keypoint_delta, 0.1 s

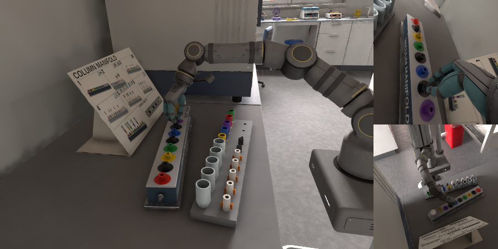R -50 341 736, 0 100 0, -75 0 -66, 8, tips 13 27 104, 19 48 105, 5 48 105. Base. Camera 431, -2 44 90, 100 4 0

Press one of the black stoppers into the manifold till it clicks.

R500500500494500494506500504t501508498i500495499m500496498 B500500500
